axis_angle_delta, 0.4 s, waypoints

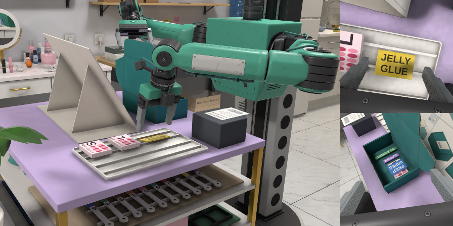R 461 -208 217, 29 73 -62, 93 -38 -1, 110. L 649 197 58, 1 -24 -97, -100 -1 0, 89. Base. Camera 1219 1019 406, -58 -76 -30, -80 60 3

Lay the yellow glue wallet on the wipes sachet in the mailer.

right position: 0.0 0.0 0.0; rotation: 0.98 -0.17 0.10 0.1
left position: -0.1 -0.6 -3.4; rotation: -0.31 -0.37 0.87 0.3
base: 0.0 0.0 0.0
